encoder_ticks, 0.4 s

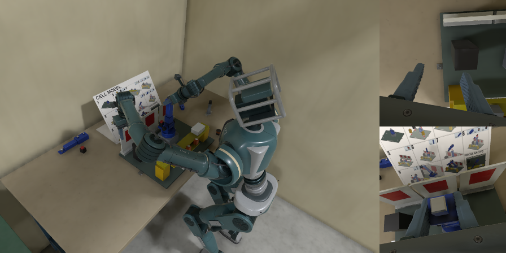R joints 128 8 -96 98 -98 84 91, 477 44 298, 71 0 -71, 0 -100 0, 35. L joints 130 43 -125 80 -61 91 13, 510 300 218, 0 0 -100, -27 -96 0, 58. Torso joints 291. Base. Camera -174 847 1029, 40 -64 -65, -80 -59 9
3506,2142,958,3163,938,3008,3080,35,3532,2537,631,2961,1349,3083,2194,58,291,0,0,2048

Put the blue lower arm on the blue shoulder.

3497,2141,951,3173,928,3003,3092,30,3532,2537,631,2961,1349,3083,2194,58,291,0,0,2048
